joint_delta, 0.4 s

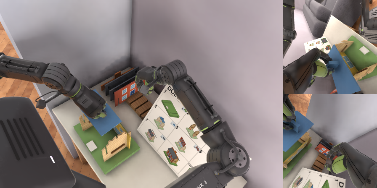R joints 85 38 -72 96 89 -69 -6, 520 -83 1042, 3 -3 -100, 48 88 -1, 17, tips 15 31 124, 23 63 125, 6 63 125, -10 40 66, -21 39 60. L joints 88 44 -78 130 88 -64 -41, 372 47 1029, 52 -4 -85, 41 89 21, 7, tips 16 -36 125, 24 -58 126, 6 -59 125, -10 -43 56, -22 -42 51. Torso joints 421. Base. Camera 7 -214 1744, 56 16 -81, 36 -93 7

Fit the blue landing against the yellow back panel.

R505502491501503507499499t500500500i500500500m500500500r500501499l500500500 L488467487490490504484493t502486495i498510496m500504498r500500500l500500500 T501 B500500500
